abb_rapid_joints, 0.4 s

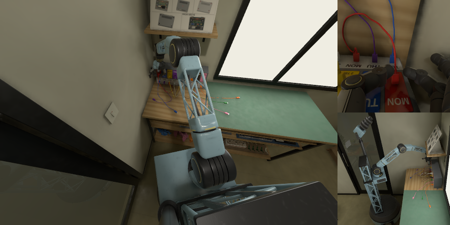R joints -1 57 6 61 -1 54 -67, 965 86 917, 14 8 -99, 30 95 12, 17, tips 0 -11 172, 30 83 177, 0 29 171, -30 80 178. Torso joints 485. Base. Camera 9 188 1626, 57 -12 -82, -21 -98 0
MoveAbsJ [-1.4,56.6,6.0,61.1,-1.4,53.9,-67.0], vmax, fine, tool0;
g_MoveTo 16.6;
Set_thumb [0.0,-11.3,171.7];
Set_index [30.3,82.7,176.7];
Set_middle [0.0,28.6,171.0];
Set_ring [-30.3,79.6,178.1];
Set_torso [484.8];
Set_base [0.0,0.0,0.0];

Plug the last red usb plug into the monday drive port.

MoveAbsJ [-1.5,57.3,6.2,60.1,-1.4,54.2,-67.3], vmax, fine, tool0;
g_MoveTo 26.2;
Set_thumb [0.0,-21.4,176.8];
Set_index [30.3,80.6,178.5];
Set_middle [0.0,27.6,171.0];
Set_ring [-30.3,75.4,179.1];
Set_base [0.1,0.0,0.0];
